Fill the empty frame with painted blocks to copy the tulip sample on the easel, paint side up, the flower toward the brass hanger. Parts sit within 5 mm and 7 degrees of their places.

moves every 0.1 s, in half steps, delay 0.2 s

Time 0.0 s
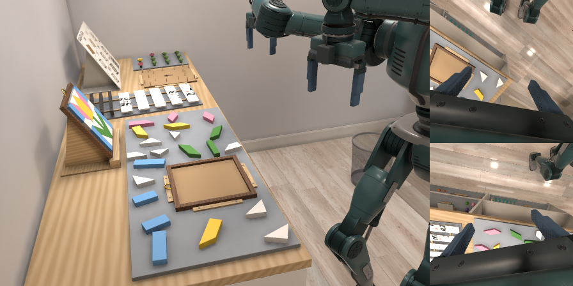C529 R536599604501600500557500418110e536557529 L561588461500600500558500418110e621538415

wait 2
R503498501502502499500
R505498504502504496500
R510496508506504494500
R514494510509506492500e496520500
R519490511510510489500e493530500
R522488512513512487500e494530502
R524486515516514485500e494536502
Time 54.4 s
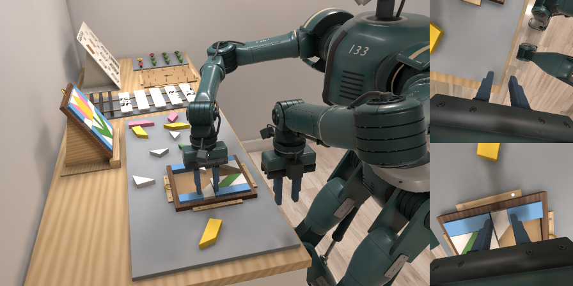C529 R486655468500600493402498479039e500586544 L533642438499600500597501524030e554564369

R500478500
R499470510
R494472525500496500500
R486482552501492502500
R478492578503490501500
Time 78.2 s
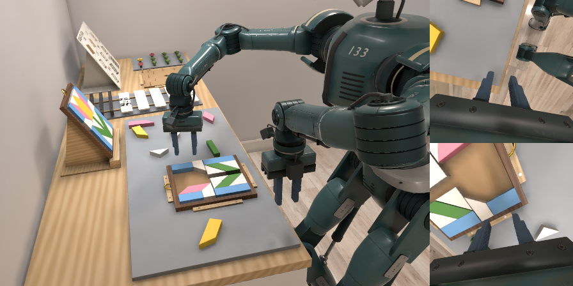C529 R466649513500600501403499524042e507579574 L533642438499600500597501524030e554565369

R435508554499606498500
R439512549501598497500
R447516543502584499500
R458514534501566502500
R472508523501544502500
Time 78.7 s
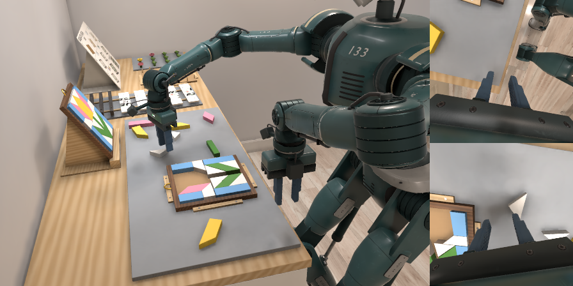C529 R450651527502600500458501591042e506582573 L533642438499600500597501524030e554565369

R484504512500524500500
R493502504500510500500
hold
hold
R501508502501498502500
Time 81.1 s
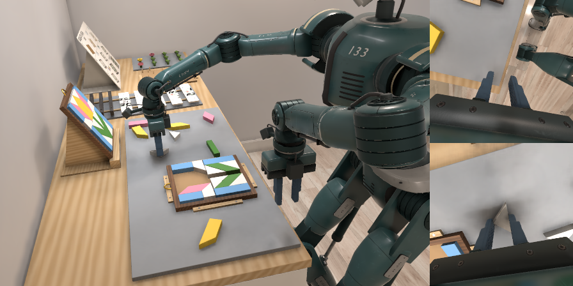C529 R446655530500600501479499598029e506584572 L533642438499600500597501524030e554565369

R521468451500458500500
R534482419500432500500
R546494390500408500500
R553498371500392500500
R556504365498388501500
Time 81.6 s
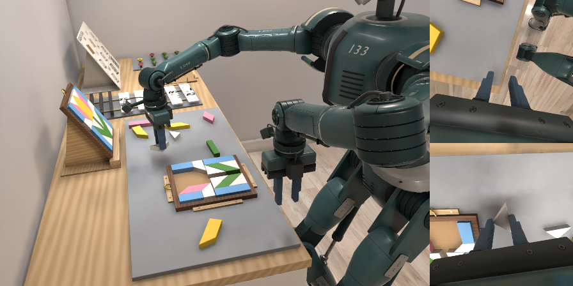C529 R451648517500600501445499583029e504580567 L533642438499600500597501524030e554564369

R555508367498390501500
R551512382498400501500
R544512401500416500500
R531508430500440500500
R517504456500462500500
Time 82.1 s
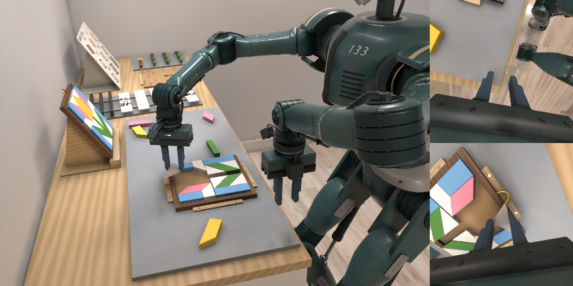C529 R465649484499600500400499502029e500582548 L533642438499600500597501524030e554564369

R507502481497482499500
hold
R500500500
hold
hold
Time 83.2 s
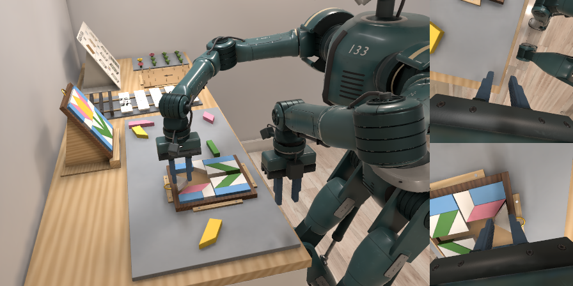C529 R468651476499600501402499478029e500583543 L533642438499600500597501524030e554564369

R500516500
R500514500
R499510498
R500506496
R498502494
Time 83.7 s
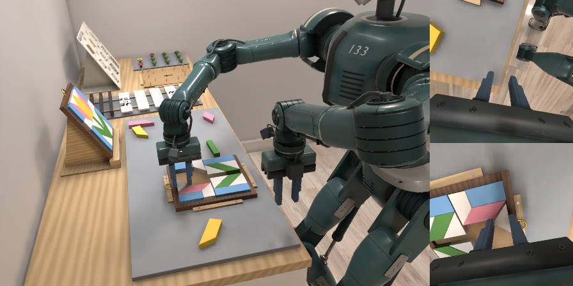C529 R468654477499600501402500478029e500585542 L533642438499600500597501524030e554564369

R500500496
hold
hold
hold
R500500500500500500510
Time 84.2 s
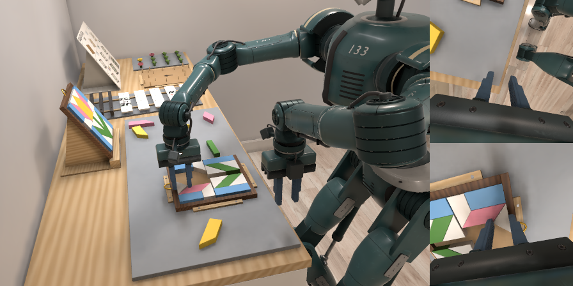C529 R468655476499600501402499478029e500585542 L533642438499600500597501524030e554564369

hold
hold
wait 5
R500492500
R500478500
R502468511500498500500
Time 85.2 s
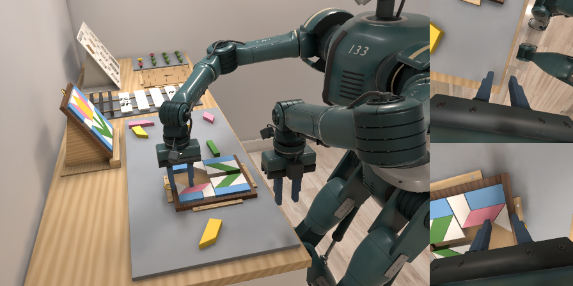C529 R468655476499600501403499478039e500585542 L533642438499600500597501524030e554564369

R507472529500496500500
R516482554500492500504
R523492585502488499500e509480589
R529498609502486499500 L494500509
R534500623500484500500 L485502524
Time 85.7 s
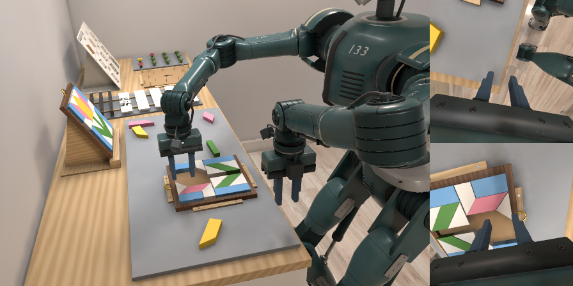C529 R470649484499600501404499474039e501580554 L533642438499600500597501524030e554565369

R537500628500482500500 L471504547500498500500e449496547
R537502633502482499500 L457508570e431498567
R536502631502482499500 L444508590500498500500
R535502629501482497500 L437510602500498500500
R536500631501480497500 L432510610500498500500
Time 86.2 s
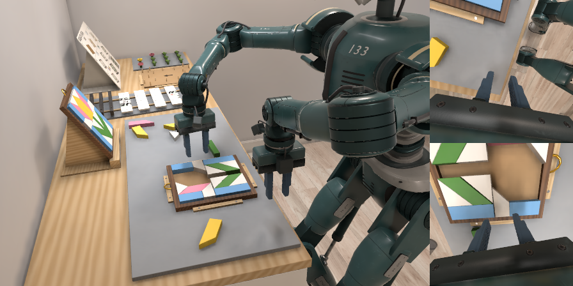C529 R479649513498600501408499461043e509578579 L527643447499600500597501525030e545564378

R538502630500482500500 L431510611500498500500
R535502622500484500500 L430510613501498502500
R530502607502486499500 L429512612501498502500
R522502583502488499500 L434512604503498501500
R516502554502492499500 L442510591501498502500
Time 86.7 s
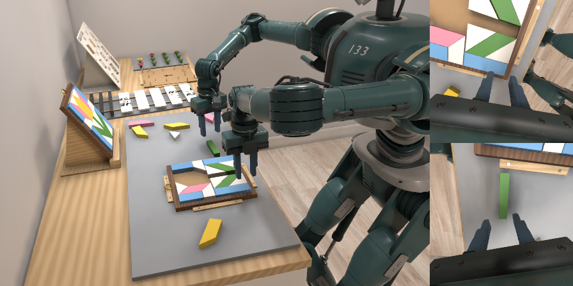C529 R489649549499600500416499445043e537577608 L509646479500600500596500527030e526571412

R509502530502496499500 L456508568501498502500
R503500512 L468506547
L480504525
R499500498500500500500 L492500510
hold
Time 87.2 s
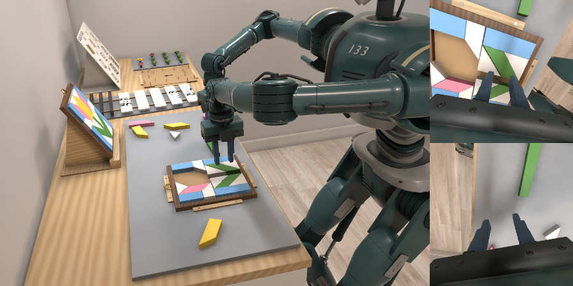C529 R492649559499600501419500441043e543577611 L497649498501600500596499529030e524576430

R500500500
hold
B499498500
B499494500
B500488500
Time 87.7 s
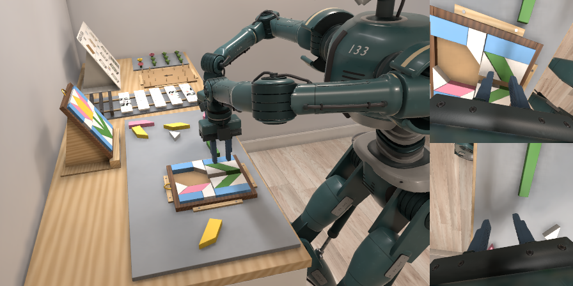C529 R492649559499600501419500441043e543577611 L497649499500600500596500529030e524576430

B500481501
B500475501
B499470501
B499467500
B499465500
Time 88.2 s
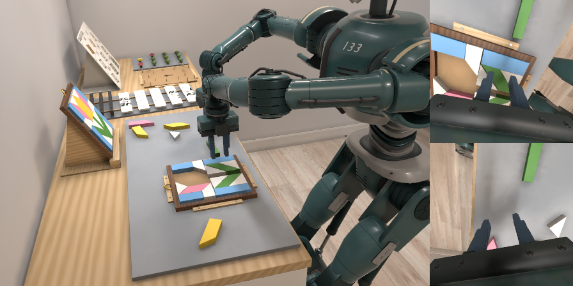C529 R490649568499600501420500441043e542577619 L495648507500600501596500529030e523576437

B499464500
B499465501
B499467501
B500471501
B500476500
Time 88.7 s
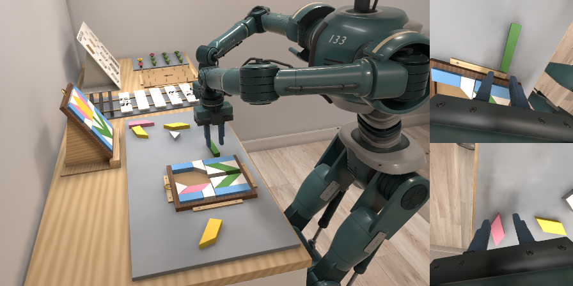C529 R486649587499600501420500440043e537577640 L491649527500600500596500529030e519576458

B500481500
B499487500
hold
hold
hold
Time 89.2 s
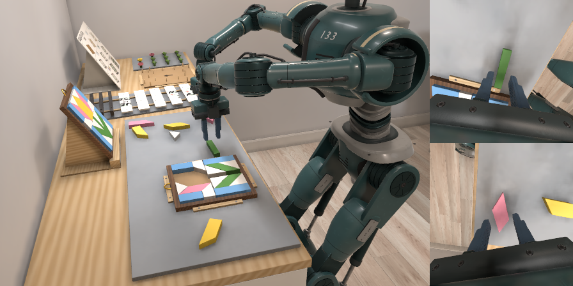C529 R485649596499600501420500440043e536577648 L489649536500600500596500529030e517576467

hold
hold
hold
hold
L500510500
L501522502502500499500
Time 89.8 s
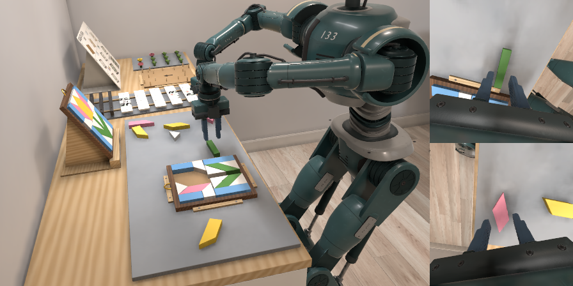C529 R485649596499600501420500440043e536577648 L490649535500600500596500529030e517576467

L501528502
L500526500
L500524500
L502522499
L502516499
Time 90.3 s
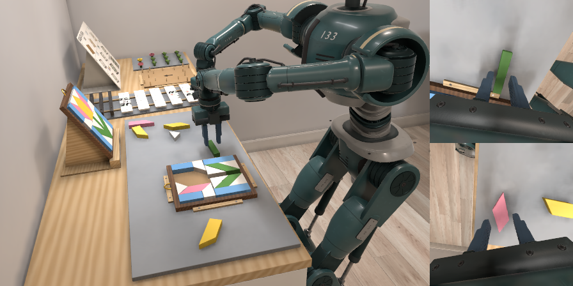C529 R485649596499600501420500440043e536577648 L490654535500600501596499529030e517579467

L500508500
hold
hold
L500500500500500500470
hold
hold
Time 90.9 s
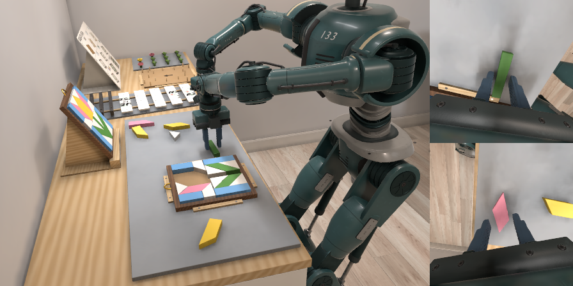C529 R485649596499600501420500440043e536577648 L490657535500600501596499529030e517581468

hold
hold
hold
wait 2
L500484500
L499468498500498500500
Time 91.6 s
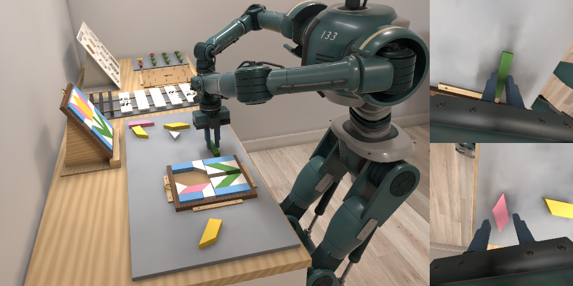C529 R485649596499600501420500440043e536577648 L490657535500600501596499529018e517581468

L500456493500494500500
L504458483499484498500
L507468460499460498500
L513482435500436500500
L518492410500414500500
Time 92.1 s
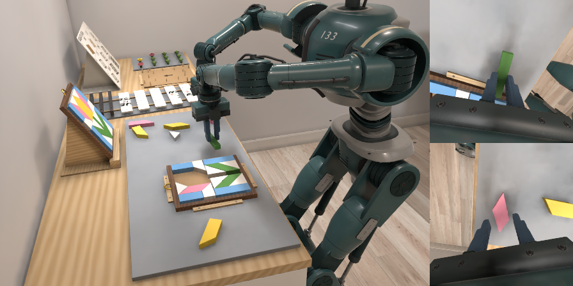C529 R485649596499600501420500440043e536577648 L490648533501600501593499537018e517576465

L522498396502398499500
L523504391502392499500
L523510391500394500500
L520512402499404498500e536488418
L517512418499420498500
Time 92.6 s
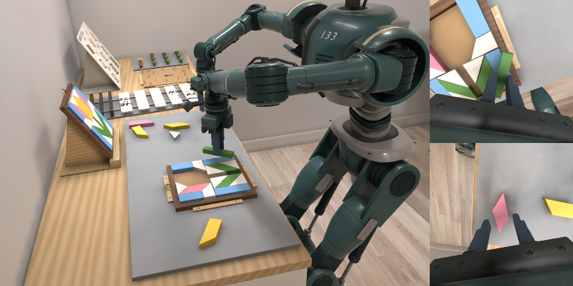C529 R485649596499600501420500440043e536577648 L495647508500600502534498594018e521571442

L511508443499442498500
L508506464498462501500
L504502483498482501500
hold
hold
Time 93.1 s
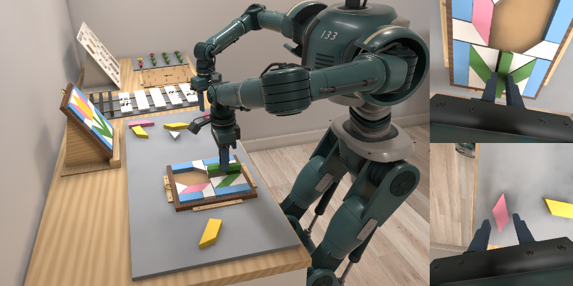C529 R485649596499600501420500440043e536577648 L498649491499600501478499597018e529570426

L500500500
R500502500
R499512503 L500504500501500497500
R499522503 L500510500501500494500
R499526503 L500514500
R499526503497500499500 L500512500
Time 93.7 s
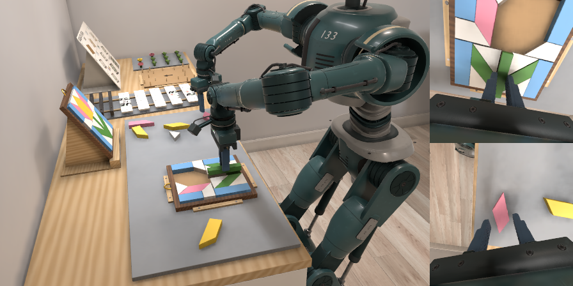C529 R485651596499600501420500440043e535578648 L498650491501600501478499597018e529571426

R501524502 L500514500
R500522500500500500500 L500516500
R500516500 L500512500
R500508500500500500460 L502506499
R500502500500500500460 L503504501
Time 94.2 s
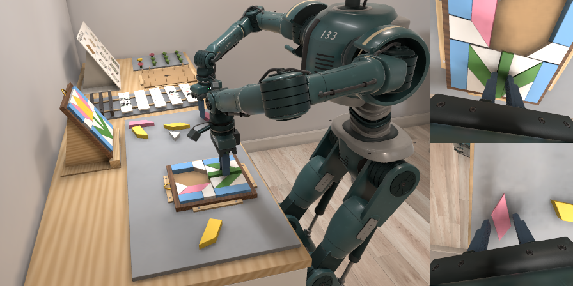C529 R485657596500600501420500440043e534579647 L498654491502600501478499597018e528573427

R500500500500500500460
R500500500500500500467
hold
hold
L500500500500502500510
L500500500500500500509
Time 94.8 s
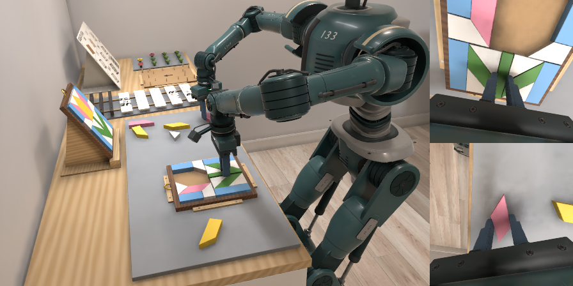C529 R485658596500600501420500440030e534579647 L499654491501600501478499597018e528573427

L500500500500500500500
hold
R498492501 L500492500
R500476500 L500478500
R498462494500502500500 L499468491500494500500
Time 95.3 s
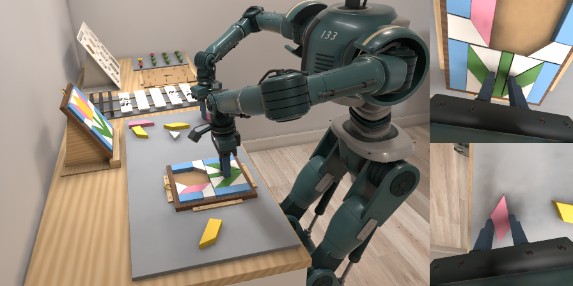C529 R485657597500600501420500440030e534579648 L499654491501600501478499598027e528573426

R499456487500508500500 L496470472500484500500
R495464463500520500500 L491480442500470500517
R492476432500538500500 L486492412500454500500
R489488400500556500500 L484500389500440500500e553492438
R484494375500570500500e408504433 L481500374498432501500
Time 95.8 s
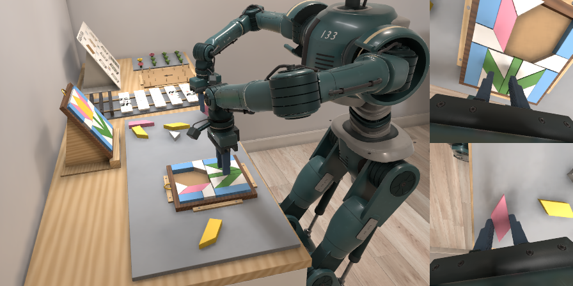C529 R484648589499600501412500453030e530578645 L497648480501600501458499591039e534569418

R482498364500578500500e399504412 L480502368498428501500
R482500360499582498500e404502402 L479508364498428501500
R482502360499582498500 L483514373500432500500
R482500360500582500500 L485514391500440500500
R485500360500580500500 L488512418498454501500
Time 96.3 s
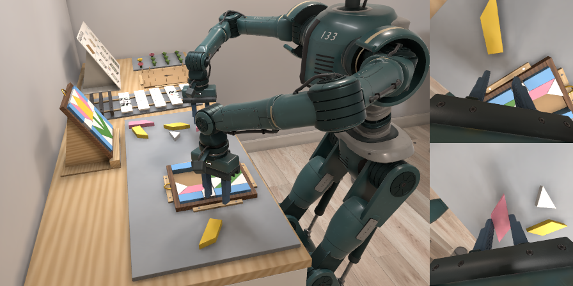C529 R479648554501600501402500520030e506579622 L491650446499600501413499549044e550570404

R485500360498580501500 L492510443498470501500
R482502360498582501500 L496506467500484500500
R482506360500582500500 L499502487500494500500
R484510370500576500500
R486512385498566501500
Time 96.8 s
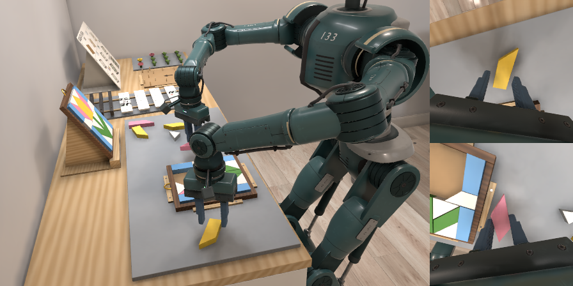C529 R474648518501600501440500580030e493583589 L489652433499600501403499525044e554572401

R487510413499552503500
R491506442498536501500
R492504469498520501500
R495502489
hold
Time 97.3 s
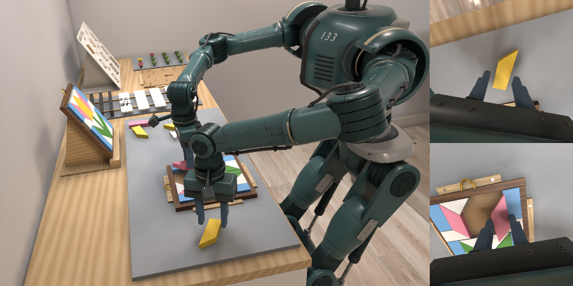C529 R472650497501600500477500597030e493585569 L489652433499600501403499525044e554572401

hold
R501504502501500502500
R500508500
R500510500501500502500
R500510500
R500514500
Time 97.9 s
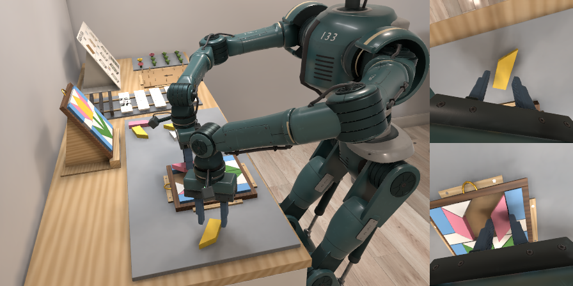C529 R472651497500600500478500598030e494586567 L489652433499600501403499525044e554572401

R500516500
R498512501
R498508501
R499504503
hold
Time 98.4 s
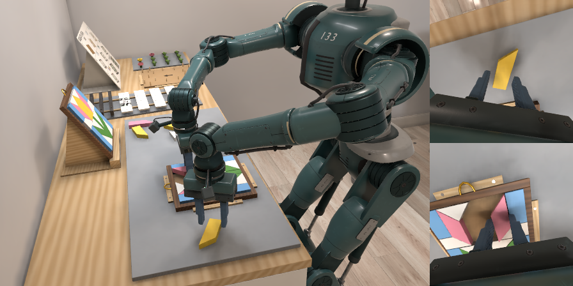C529 R472654497500600501478499598030e494587567 L489652433499600501403499525044e554572401

R499502503
R498500501
hold
hold
R498500501500500500510
R498500501500500500509
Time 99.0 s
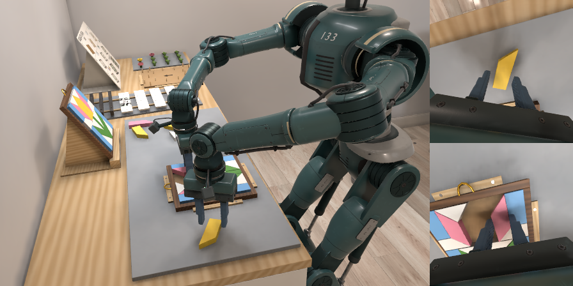C529 R472655497500600500478500598030e494588568 L489652433499600501403499525044e554572401

R500500500
hold
R502498499
R502484499
R499470503500498500500
R495468518500488500500
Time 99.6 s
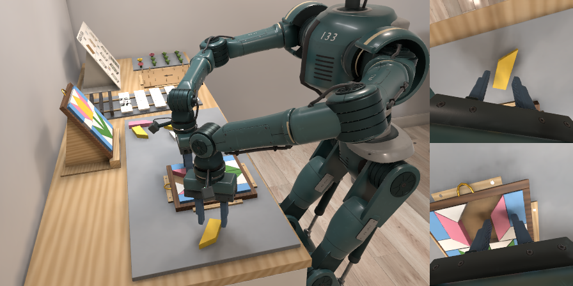C529 R471655497500600500478499598039e494587568 L489652433499600501403499525044e554572401

R490476537500472500504
R484486565500450500500
R479496589500430500500
R474500609498416501500
R473500617498408501500
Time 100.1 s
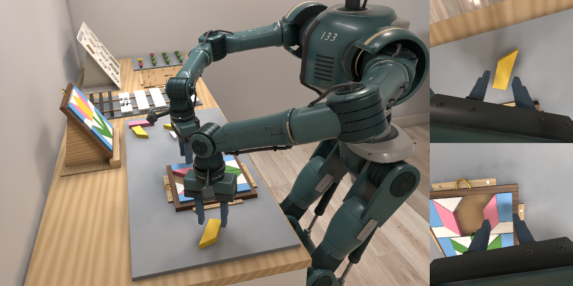C529 R470649505499600500459499591043e493584575 L489652433499600501403499525044e554572401

R472500620501406502500e517482601
R471502618501406502500
R471506618500406500500
R473512617500408500500
R477514605500416500500
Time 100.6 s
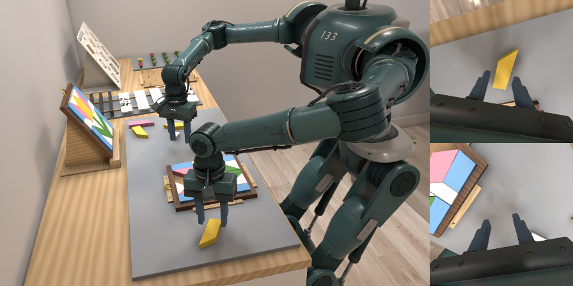C529 R462649538498600499403499525043e498581606 L489652433499600501403499525044e554571401

R480514588503430501500
R485512562503450501500
R490508540500468500500
R495502518500484500500
R499500506
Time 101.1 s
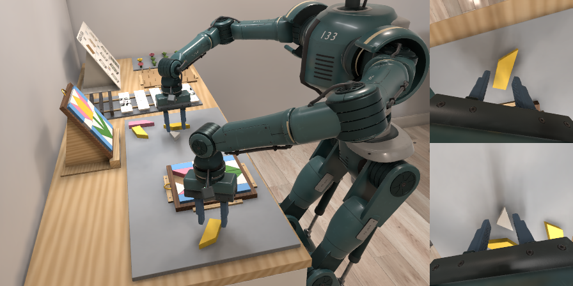C529 R457652561499600499407499464043e504582619 L489652433499600501403499525044e554571401

hold
hold
R500510500502500499500
R499520498
R501524497502500499500
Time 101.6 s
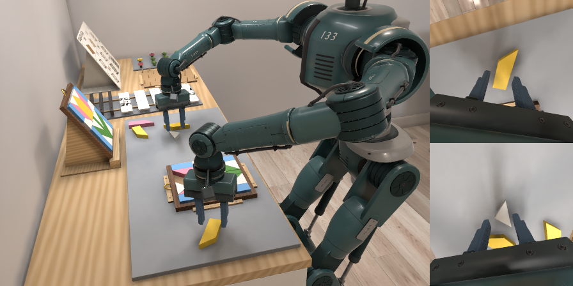C529 R456653562500600500408500460043e504582619 L489652433499600501403499525044e554571401

R500522500
R500514500
R500508500
hold
hold
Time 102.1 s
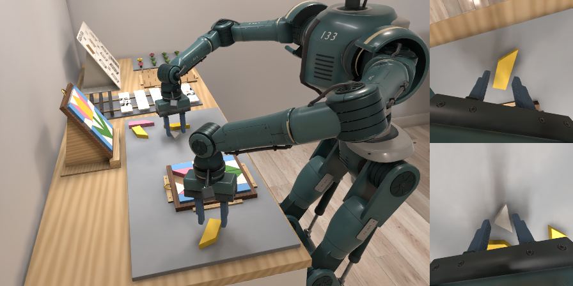C529 R456657562500600501408500460043e503584617 L489652433499600501403499525044e554571401

R500500500500500500460
R500500500500500500460
R500500500500500500460
R500500500500500500467
hold
hold
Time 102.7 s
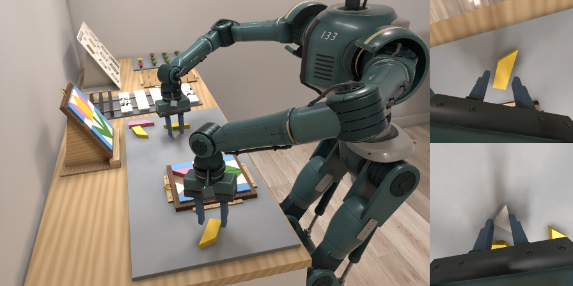C529 R457657562500600501408500460030e503584617 L489652433499600501403499525044e554571401

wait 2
R500484500
R499468498
R502458492
R503458479
R507468448502504499500
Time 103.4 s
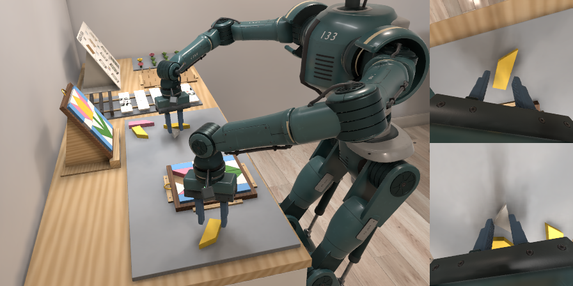C529 R457652561500600501408500460030e503582618 L489652433499600501403499525044e554571401

R510482415502508499500
R514492384500510500500e464492421
R515498367500510500500e464498402 Le498494501
R518500361500510500500e469502392
R520502359498510501500e477506386
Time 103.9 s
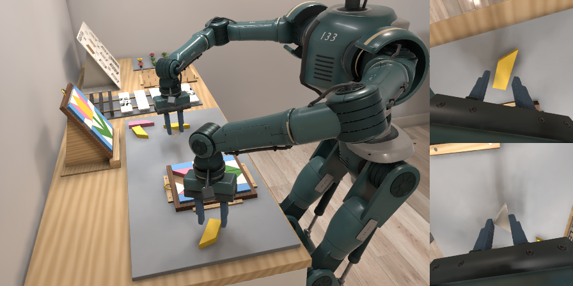C529 R459647538500600501406501466030e496580601 L489652433499600501403499525044e554571401

R518506361498510501500 L500502500
R516506362500510500500
R517512378500510500500
R514512396498508501500
R509508428498506501500
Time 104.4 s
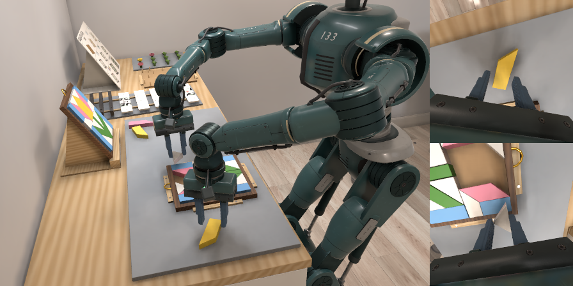C529 R464649502501600502403501475030e493583569 L489652433499600501403499525044e554571401

R504504455498504501500
R502502480
hold
hold
R498504501 L496510500499500498500
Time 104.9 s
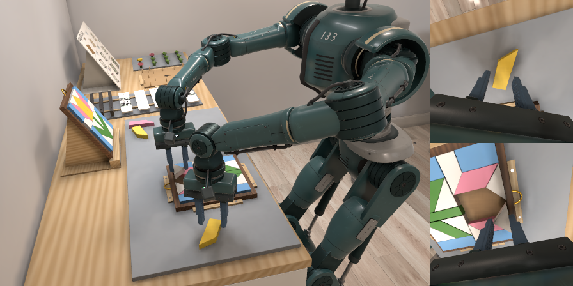C529 R465650491500600501402500478030e495584558 L489652433499600501403499525044e554571401

R497510499501500502500 L494520502501498497500
R497512499 L497524502
R500512500 L497522499500500500500
R500514500 L500514500
R500516500 L500508500500500500460
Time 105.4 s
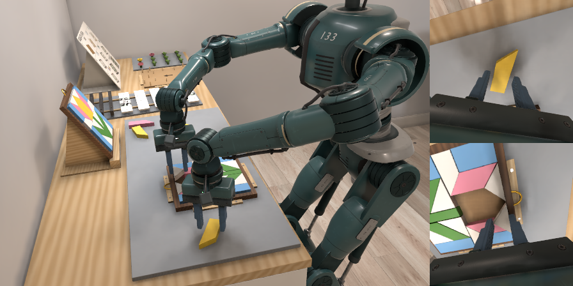C529 R465652491499600501402500478030e496585558 L488656433500600501403500524044e552573402

R498512501 L500502500500500500460
R499508503 L500502500500500500460
R499504503 L500500500
R499502503
R498502501
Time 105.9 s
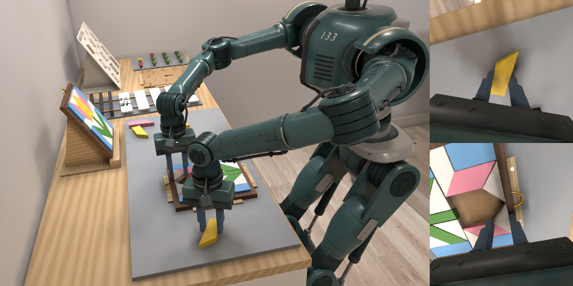C529 R465655491499600501402500478030e496586558 L488657433500600501403500525030e551573402

hold
hold
R498500501500500500510
R500500500500500500509
hold
hold
